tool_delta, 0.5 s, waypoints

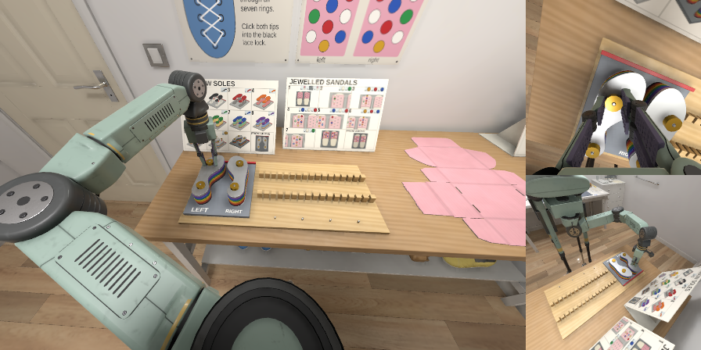R -192 403 480, 0 100 0, 95 0 31, 25. Base. Head 3 45. Camera 497, 0 71 71, 100 0 0

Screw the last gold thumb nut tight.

R500501499500500629475 B500500500
